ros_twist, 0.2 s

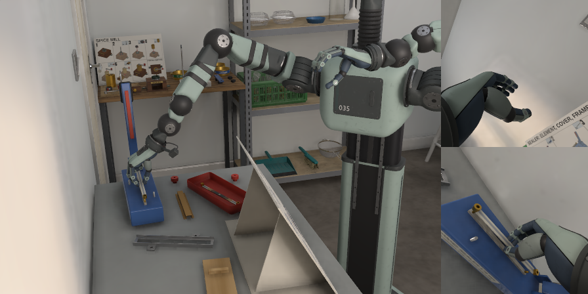R 525 -537 88, -4 -8 -100, 73 -68 3, 8, tips 12 29 105, 20 49 105, 5 49 105, -8 36 47. L 434 2 453, 59 -50 -64, -49 41 -77, 49, tips 12 -8 104, 17 -70 105, 4 -70 105, -11 -71 102. Base. Camera 1567 433 755, -78 -50 -37, -53 85 -4

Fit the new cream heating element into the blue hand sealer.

right_twist: {linear: {x: 0.003, y: 0.000, z: -0.016}, angular: {x: -0.02, y: 0.00, z: -0.01}}
right_gripper: {position: 0.000}
right_thumb: {thumb_x: 0.000, thumb_y: 0.000, thumb_z: 0.000}
right_index: {index_x: 0.000, index_y: 0.000, index_z: 0.000}
right_middle: {middle_x: 0.000, middle_y: 0.000, middle_z: 0.000}
right_ring: {ring_x: 0.000, ring_y: 0.000, ring_z: 0.000}
left_twist: {linear: {x: 0.002, y: 0.002, z: -0.001}, angular: {x: 0.00, y: 0.00, z: 0.00}}
left_gripper: {position: 0.049}
left_thumb: {thumb_x: 0.000, thumb_y: 0.000, thumb_z: 0.000}
left_index: {index_x: 0.000, index_y: 0.000, index_z: 0.000}
left_middle: {middle_x: 0.000, middle_y: 0.000, middle_z: 0.000}
left_ring: {ring_x: 0.000, ring_y: 0.000, ring_z: 0.000}
cmd_vel: {linear: {x: 0.000, y: 0.000}, angular: {z: 0.00}}
